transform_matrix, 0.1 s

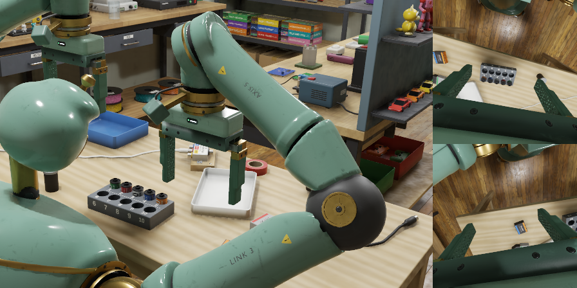R 347 -221 1073, 0 0 -100, 0 100 0, 110. L 401 95 1126, 0 0 -100, 0 100 0, 110. Camera -286 -657 1451, 78 50 -38, 56 -83 3
right matrix: -1.000 0.000 -0.001 0.347 0.000 1.000 0.000 -0.221 0.001 0.000 -1.000 1.073; gripper: 0.110
left matrix: -1.000 -0.002 -0.001 0.401 -0.002 1.000 -0.002 0.095 0.001 -0.002 -1.000 1.126; gripper: 0.110

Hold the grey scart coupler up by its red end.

right gripper: 0.070
left gripper: 0.070
